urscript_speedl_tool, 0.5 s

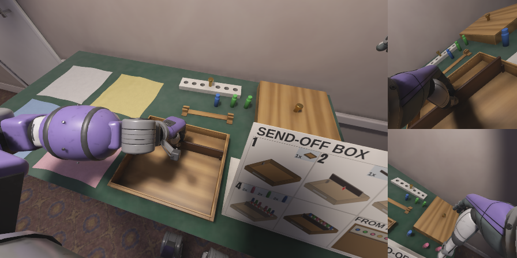R 309 123 203, 0 100 0, 31 0 95, 96, tips 15 -12 123, 21 106 124, 4 106 125, -13 107 122. L -50 455 266, 5 100 4, -41 5 -91, 1, tips 15 -37 124, 20 -53 126, 4 -53 125, -12 -50 122. Base. Head 18 55. Camera 1292, 0 82 57, 100 0 0

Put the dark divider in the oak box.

speedl(in_tool([0.000, 0.000, 0.000, 0.00, 0.00, 0.00]), a=5) # right
rq_move(0) # right
set_thumb([0.000, 0.000, 0.000]) # right
set_index([0.000, 0.000, 0.000]) # right
set_middle([0.000, 0.000, 0.000]) # right
set_ring([0.000, 0.000, 0.000]) # right
speedl(in_tool([0.000, 0.000, 0.001, 0.00, 0.00, 0.00]), a=5) # left
rq_move(0) # left
set_thumb([0.000, 0.123, 0.009]) # left
set_index([0.008, -0.126, 0.007]) # left
set_middle([0.003, -0.105, 0.004]) # left
set_ring([0.004, 0.020, -0.100]) # left
set_base([0.001, -0.001, 0.000])
set_head([0.00, 0.00])
